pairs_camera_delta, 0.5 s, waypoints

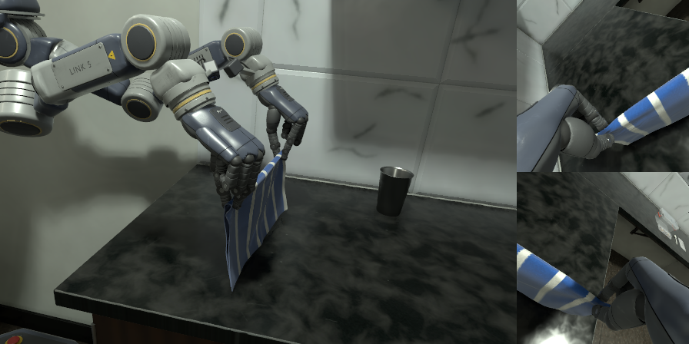R -35 41 520, -7 93 36, 94 19 -30, 0, tips 15 37 125, 17 50 125, 6 45 63, -10 43 56, -22 42 51. L 52 -38 750, -8 93 36, -93 -19 30, 0, tips 15 -36 125, 17 -50 125, 6 -45 63, -10 -43 56, -22 -42 51. Camera 1219, 7 -93 -36

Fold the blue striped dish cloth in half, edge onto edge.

R: position x=+0 y=+1 z=+0 grip=+1 thumb thumb_x=+2 thumb_y=+12 thumb_z=-4 index index_x=+2 index_y=-10 index_z=-4 middle middle_x=+0 middle_y=+0 middle_z=+0 ring ring_x=+0 ring_y=+0 ring_z=+0 little little_x=+0 little_y=+0 little_z=+0 | L: position x=+0 y=+1 z=+0 rotation rx=+0.0 ry=+0.0 rz=-0.1 thumb thumb_x=+1 thumb_y=-14 thumb_z=-4 index index_x=+2 index_y=+13 index_z=-5 middle middle_x=+0 middle_y=+0 middle_z=+0 ring ring_x=+0 ring_y=+0 ring_z=-1 little little_x=+1 little_y=+1 little_z=+0
